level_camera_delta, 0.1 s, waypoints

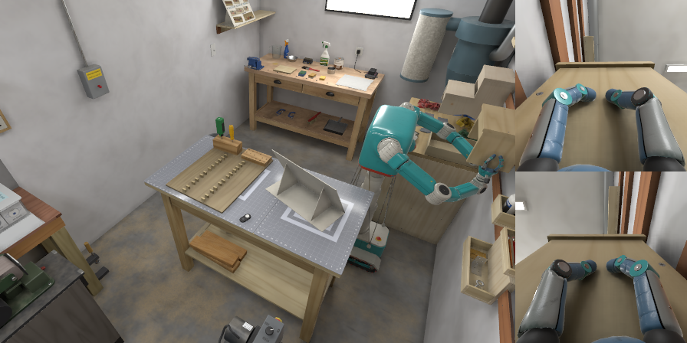R 1220 878 1200, -1 -100 0, 97 -1 25, 21, tips 0 -17 123, 18 0 122, 0 18 123, -18 0 122. L 1363 880 1444, -1 -100 0, -26 0 97, 22, tips 0 16 122, 17 0 122, 0 -19 122, -19 0 122. Base. Camera 2123, 0 63 77, 100 0 0

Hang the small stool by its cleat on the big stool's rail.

R502496496501501500485t499528481i460503462m498458459r542503460 L504496498500500500485t499475484i462496468m499541459r541497460 B500500500
